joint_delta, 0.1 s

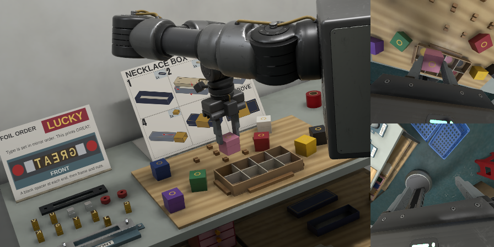R joints -31 134 41 115 -73 33 147, 444 -388 381, 0 0 -100, 0 -100 0, 110. L joints 98 65 -114 119 -74 -5 2, 407 428 130, 0 1 -100, 64 -77 0, 44. Torso joints 782. Base. Camera -1021 213 832, 89 20 -41, 15 -98 -16

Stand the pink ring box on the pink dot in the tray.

R501500501500500501501500 L471415519499514495538498 B500500500
